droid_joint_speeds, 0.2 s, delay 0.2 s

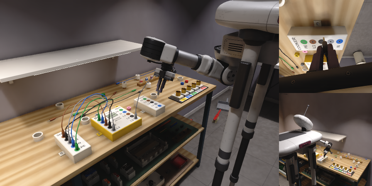R joints -59 109 97 134 88 97 5, 585 52 115, 0 43 -90, -98 -19 -9, 12. Torso joints 676. Base. Camera -97 882 611, 64 -63 -43, -70 -71 0

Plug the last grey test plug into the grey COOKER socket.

[-0.06, 0.02, 0.16, 0.02, 0.11, -0.01, 0.10, 1.00, -0.001, 0.000, 0.000, 0.00]
